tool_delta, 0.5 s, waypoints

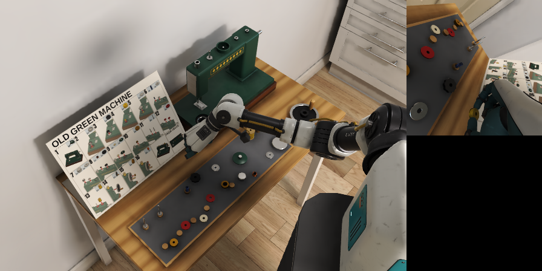R -25 1152 810, -24 94 24, -72 0 -70, 7, tips 18 31 107, 18 62 108, 6 44 68, -10 41 60, -21 41 54. Base. Camera 1222, 0 80 61, 100 0 0

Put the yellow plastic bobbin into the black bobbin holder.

R449397503514499539497t500501499i500496498m500500500r500500500l500500500 B500500500
